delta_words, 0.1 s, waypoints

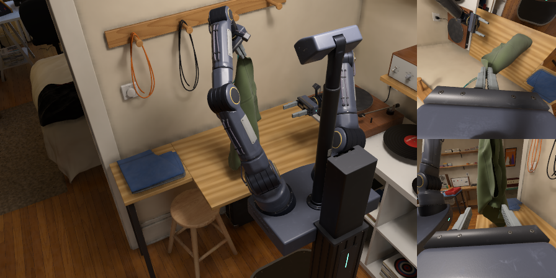R 292 1086 1548, -92 1 -38, -38 0 92, 68. L 74 737 1471, 35 87 35, -68 49 -55, 4. Base. Camera 2173, -5 62 78, 100 9 0

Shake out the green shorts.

R left 4 down 1 away 1 L away 2 tipaway 3 cw 5 tipleft 2 open 2 B501500500
